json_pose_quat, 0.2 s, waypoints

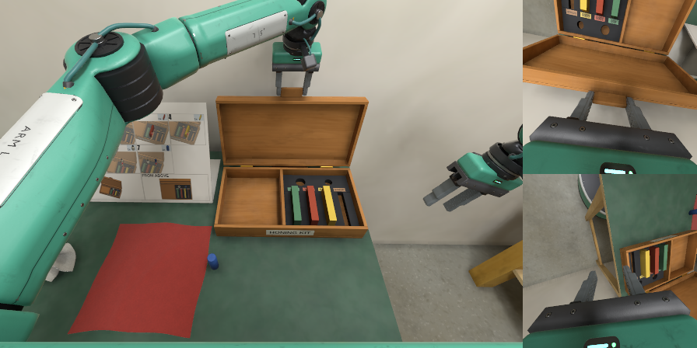R 441 -396 991, 0 35 -94, 1 94 35, 50. L 741 -85 1090, 18 0 -98, 2 100 0, 60. Base. Head 0 48. Camera 135 -3 1435, 66 0 -75, 0 -100 0
{"right": {"position": [0.441, -0.396, 0.991], "rotation": [0.002, -0.005, -0.984, -0.176], "gripper": 0.050}, "left": {"position": [0.741, -0.085, 1.090], "rotation": [0.091, 0.009, 0.996, -0.001], "gripper": 0.060}, "base": [0.000, 0.000, 0.000], "head": [0.000, 0.846]}

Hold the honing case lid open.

{"right": {"position": [0.441, -0.395, 0.991]}, "left": {"position": [0.708, -0.084, 1.094], "rotation": [0.112, 0.009, 0.994, -0.001], "gripper": 0.055}}
